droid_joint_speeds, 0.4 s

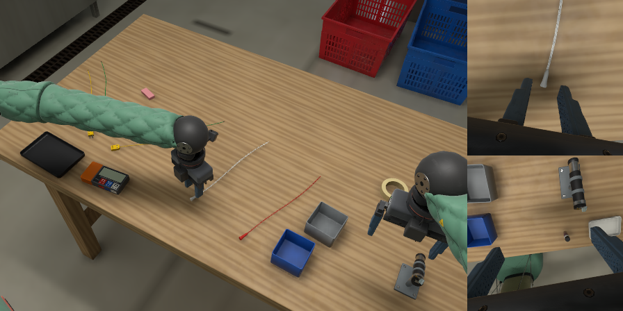R joints 140 70 -121 114 -69 99 -139, 627 -443 225, 0 0 -100, 0 -100 0, 110. L joints 103 37 -97 115 99 -86 54, 665 56 48, 0 0 -100, -39 -92 0, 33. Torso joints 444. Camera 104 -300 989, 58 25 -77, 42 -91 2

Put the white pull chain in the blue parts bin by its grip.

[0.00, 0.00, 0.00, 0.00, 0.00, 0.00, 0.00, 0.00, -0.09, 0.00, -0.04, 0.02, -0.11, 0.06, 0.02, 0.70, 0.000]
